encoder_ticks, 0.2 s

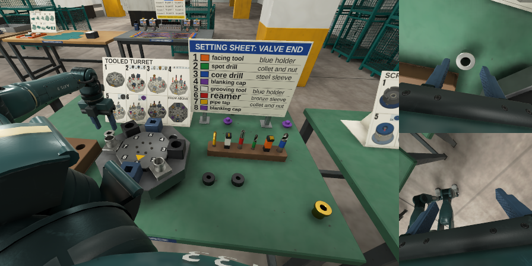R joints 121 82 -106 119 101 -101 37, 352 -370 225, 0 0 -100, 0 -100 0, 110. L joints 111 98 -119 67 -90 81 3, 273 707 73, 0 0 -100, 56 -83 0, 59. Torso joints 389. Base. Head 40 40. Camera 94 55 507, 58 49 -64, 64 -77 0
3425,2980,844,3401,3197,900,2474,110,3309,3166,697,2809,1028,2975,2087,59,389,0,0,2048,2504,2505

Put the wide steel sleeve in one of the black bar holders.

3425,2980,844,3401,3197,900,2474,110,3305,3164,690,2808,1034,2965,2088,59,389,0,0,2048,2502,2505
